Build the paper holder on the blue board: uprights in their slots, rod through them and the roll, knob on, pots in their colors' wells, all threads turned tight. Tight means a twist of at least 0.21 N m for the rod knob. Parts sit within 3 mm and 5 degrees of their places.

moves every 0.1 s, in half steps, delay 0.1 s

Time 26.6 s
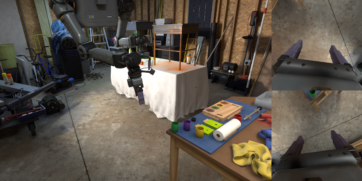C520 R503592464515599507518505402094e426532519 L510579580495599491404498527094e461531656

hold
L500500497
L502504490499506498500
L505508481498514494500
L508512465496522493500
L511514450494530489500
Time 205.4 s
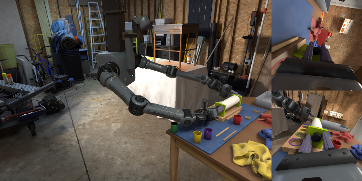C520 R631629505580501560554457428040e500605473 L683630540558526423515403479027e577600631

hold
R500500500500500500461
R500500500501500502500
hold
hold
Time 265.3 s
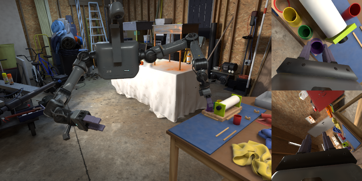C520 R461596410591500459517591538040e377603511 L625635523534594492478500402041e606531591

L502526499
L500524500
L500514500
hold
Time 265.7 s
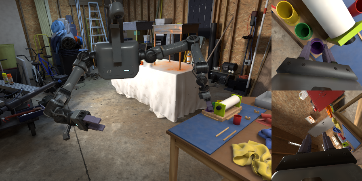C520 R461596410591500459517591538040e377603511 L625639523534594492478500403041e607534590

hold
L498504501500500500513
hold
hold
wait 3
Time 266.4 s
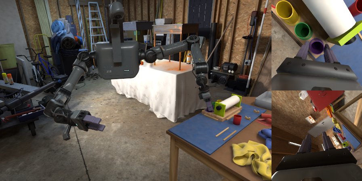C520 R461597410591500459517591538040e377603511 L625640523534594492478500403054e607534590

hold
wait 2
L497476500500500500507
L496448501
L497424497501506502500
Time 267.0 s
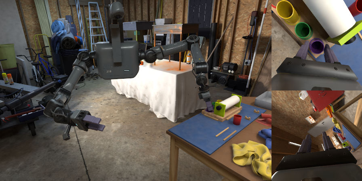C520 R461596410591500459517591538040e377603511 L625636523534594492478500403054e606530592

L501410492503514503500
L511412486504524505500
L518420478505530506500
L521434475505534506500
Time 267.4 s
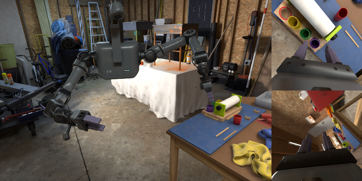C520 R461596410591500459517591538040e377603511 L626617521530595490465501407061e602521595

L522446477505536506500
L521456475504536505500
L521462475504534505500
L522470477504534505500
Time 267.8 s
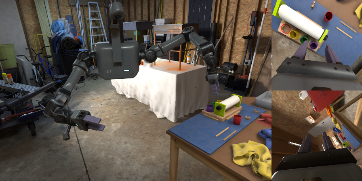C520 R461596410591500459517591538040e377603511 L631606516523596486441502420061e600517594

L522476477503536503500
L521480475500536503500
L521484475500534503500
L522490477500534503500
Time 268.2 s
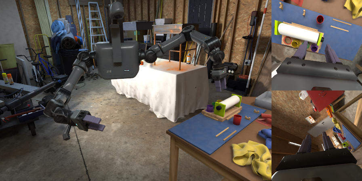C520 R461596410591500459517591538040e377603511 L635600510515597482421501439061e600516590

L521494475500536503500
L521498475500536503500
L521502475498534501500
L522508477496534501500
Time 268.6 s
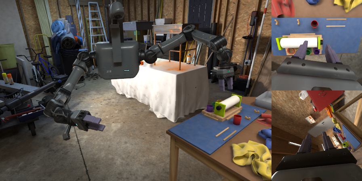C520 R461596410591500459517591538040e377603511 L640599505508597479407499462061e600516584

L522512477496536501500
L521516478496536501500
L521520475496534501500
L521528475496534501500
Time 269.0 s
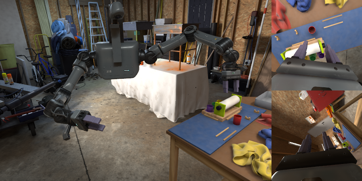C520 R461596410591500459517591538040e377603511 L645602500500597475401498489061e601518577

L521534478494536499500
L522540477492534499500
L521548475492534499500
L519558476493534498500
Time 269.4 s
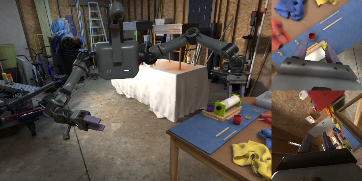C520 R461596410591500459517591538040e377603511 L650611494493595471401498516061e602524568

L519564479493530498500
L516558485494522499500
L510546490494516499500
L506526495
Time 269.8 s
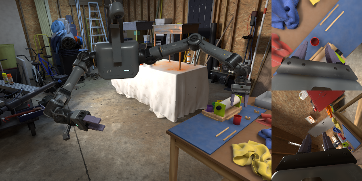C520 R461596410591500459517591538040e377603511 L654623490487594470407499537061e603532561

hold
hold
L500498500500500500500
L500500500
hold
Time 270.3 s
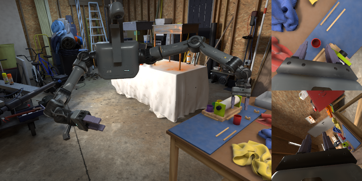C520 R461596410591500459517591538040e377603511 L654625490487594469408500539061e603533561

hold
hold
L500522497
L501544494
L498552494
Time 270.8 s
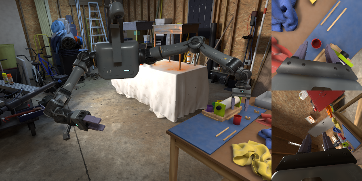C520 R462596410591500459517591538040e377603511 L654630489487594469408500539061e603536560

L496550495
L500546497
L500538497
L499522498
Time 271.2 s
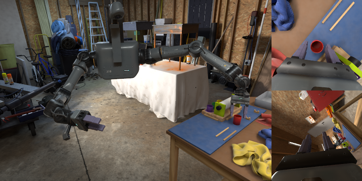C520 R461596410591500459517591538040e377603511 L654640488487594469408500539061e604542557

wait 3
L500500500500500500460
L500500500500500500460
L500500500500500500460
hold
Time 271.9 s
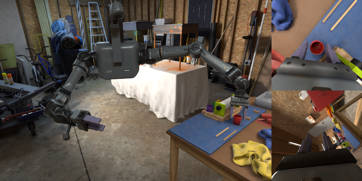C520 R461596410591500459517591538040e377603511 L654641488487594469408500539061e604543557

hold
L500500500500500500460
L500500500500500500490
L500500500500500500490
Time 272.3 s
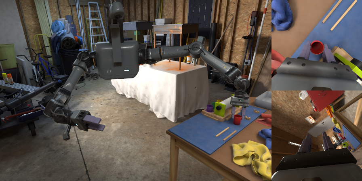C520 R461596410591500459517591538040e377603511 L654641488487594469408500539041e604543557

L500500500500500500490
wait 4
L500474500
L500444500
L502416499
L501400502
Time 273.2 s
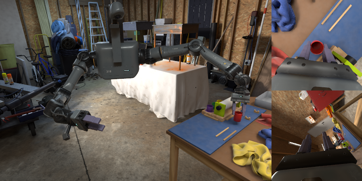C520 R461596410591500459517591538040e377603511 L654630488487594468408500539041e603536559

L501392507503494500500
L503394516505486503500
L503400526508476504500e488450523
L505408535510468502500
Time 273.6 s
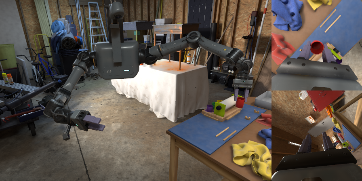C520 R461596410591500459517591538040e377603511 L654607492489595470404498528041e601523564

L505420537510464502500
L504432540511464501500
L506444539511464501500
L506454539510462502500
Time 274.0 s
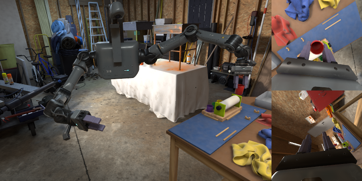C520 R461596410591500459517591538040e377603511 L656591500496597474400496501041e598514570

L506462539508462501500
L507466541507464499500
L506472539507464499500
L506480539506462501500
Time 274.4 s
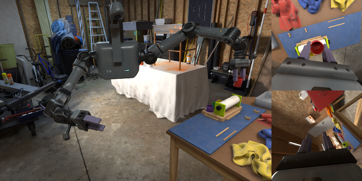C520 R461596410591500459517591538040e377603511 L657584509503598479404497472041e596510575

L506486539504462499500
L506490539506464498500
L506494539506464498500
L506500539503462497500
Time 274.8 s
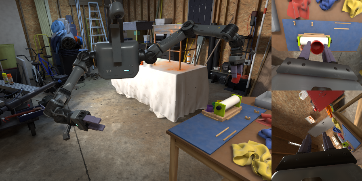C520 R461596410591500459517591538040e377603511 L658581518509598484416499446041e596508581

L506506539502462496500
L504510540502464496500
L506514539502464496500
L506520539502462496500e502502527
